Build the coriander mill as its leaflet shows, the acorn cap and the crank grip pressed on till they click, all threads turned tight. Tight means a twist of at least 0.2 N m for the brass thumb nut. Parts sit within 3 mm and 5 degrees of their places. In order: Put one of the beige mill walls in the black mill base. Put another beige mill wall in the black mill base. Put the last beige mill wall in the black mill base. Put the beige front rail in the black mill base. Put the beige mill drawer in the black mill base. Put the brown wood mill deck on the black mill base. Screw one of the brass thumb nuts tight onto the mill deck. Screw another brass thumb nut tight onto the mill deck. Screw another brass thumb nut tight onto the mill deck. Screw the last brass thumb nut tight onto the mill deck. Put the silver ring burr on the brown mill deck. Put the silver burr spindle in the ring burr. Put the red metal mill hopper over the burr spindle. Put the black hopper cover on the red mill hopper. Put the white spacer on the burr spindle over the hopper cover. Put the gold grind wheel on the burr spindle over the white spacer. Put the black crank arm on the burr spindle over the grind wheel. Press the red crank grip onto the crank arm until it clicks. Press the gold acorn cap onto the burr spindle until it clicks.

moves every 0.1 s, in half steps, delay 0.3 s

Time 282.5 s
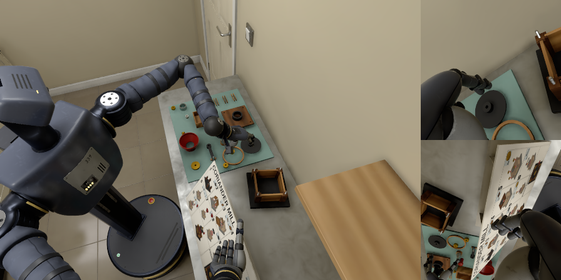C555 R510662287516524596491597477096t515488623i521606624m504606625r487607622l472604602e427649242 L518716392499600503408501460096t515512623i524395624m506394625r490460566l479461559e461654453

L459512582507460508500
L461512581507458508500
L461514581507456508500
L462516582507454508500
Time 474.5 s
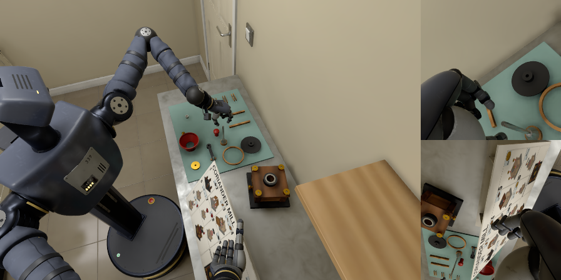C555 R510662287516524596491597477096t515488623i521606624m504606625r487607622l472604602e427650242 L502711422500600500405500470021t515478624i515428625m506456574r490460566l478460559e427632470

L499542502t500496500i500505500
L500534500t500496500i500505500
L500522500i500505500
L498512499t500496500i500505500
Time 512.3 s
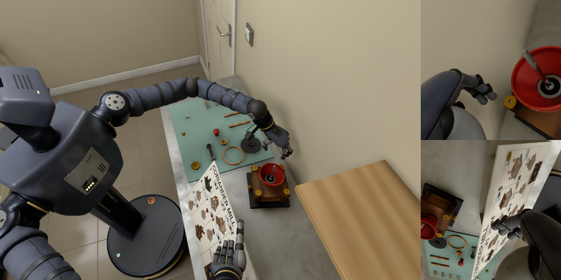C555 R510662287516524596491597477096t515488623i521606624m504606625r487607622l472604602e427650242 L554711383500600502412499547058t515489625i524416626m506415626r490460566l479461560e470670440

L449564589499480502500t500493499i500504500m500505499l500500499
L448566581500484500500t500503500i500499500m501500500r500500501l500500501
L458564561500488500500i500499500r500500501
L469556540500492500500m500498500
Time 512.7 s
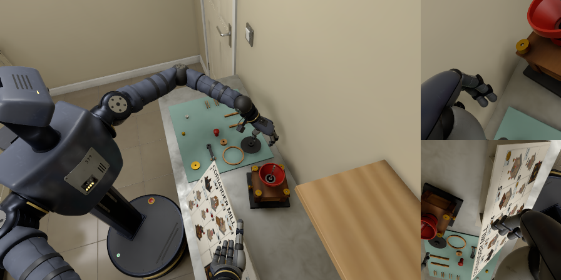C555 R510662287516524596491597477096t515488623i521606624m504606625r487607622l472604602e427650242 L545723404500600501405500530052t515485624i524419625m506418625r490460565l478461559e457666455

L484546521500496500500
L494534508
L499518502
hold
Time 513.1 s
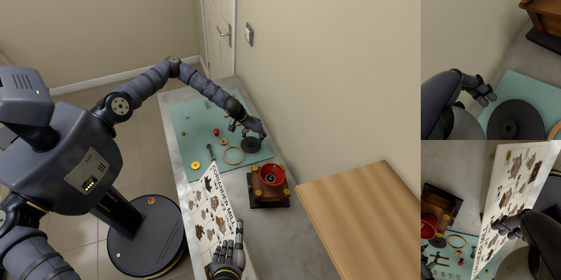C555 R510662287516524596491597477096t515488623i521606624m504606625r487607622l472604602e427650242 L536737416500600500403500522054t515487624i524419625m507419625r490460566l479461560e449661462

hold
L500508497t500495500i500504500m500504500
L500520497t500494500i500505500m500505500
L500524500499500502500i500505500
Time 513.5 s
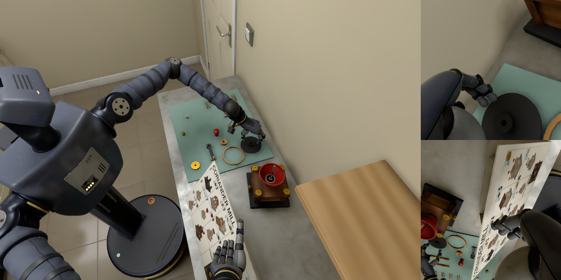C555 R510662287516524596491597477096t515488623i521606624m504606625r487607622l472604602e427650242 L536740417500600500402500522054t515488624i524419625m506419625r490460566l479461560e449662462

L500522500t500496500i500505500m500505500
L500518500t500496500i500505500m500504500
L500512500i500505500m500504500
Lt500496500i500505500m500504500
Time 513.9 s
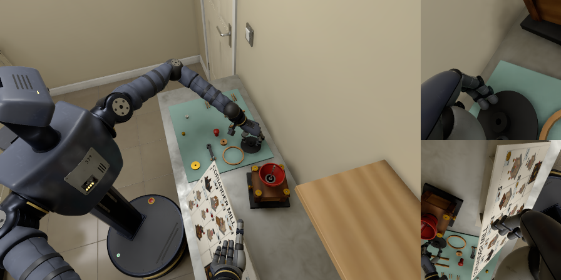C555 R510662287516524596491597477096t515488623i521606624m504606625r487607622l472604602e427650242 L536744417500600500402500522044t515482624i524423625m506423625r490460566l479461560e449664461

Lt500496500i500505500m500504500
Lt500496500i500505500m500504500
Lt500496500i500505500m500504500
Lt499496500i500505500m500504500
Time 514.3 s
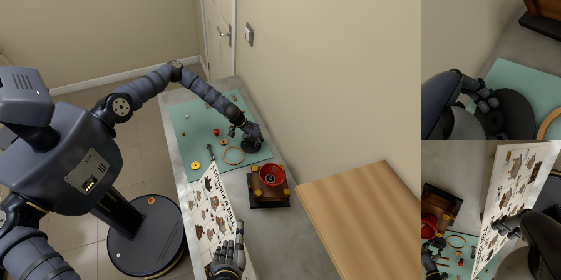C555 R510662287516524596491597477096t515488623i521606624m504606625r487607622l472604602e427650242 L536746416500600500402500522034t515478624i524430625m506428625r490460566l479461560e450666460

Lt499496500i500505500m500504500
Lt500496500i500505500m500504500
Lt500500499i500500499m500504501
Li500500499m500504500
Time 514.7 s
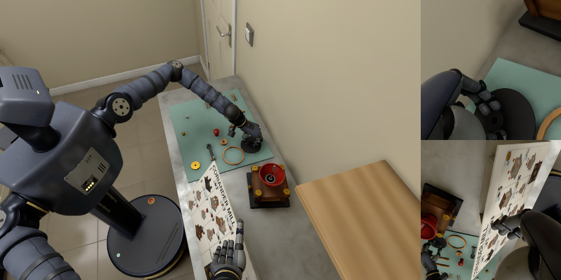C555 R510662287516524596491597477096t515488623i521606624m504606625r487607622l472604602e427650242 L536746416500600500402500522025t515474624i524435626m506433625r490460566l479461560e450666460

Lt500497499i500503499m500500499
Lt501489498i499508499m500503498r500500498l500500498
L497500500t501485497i499509498m500504497r500500497l501500497
Lt502482496i498510498m500507498
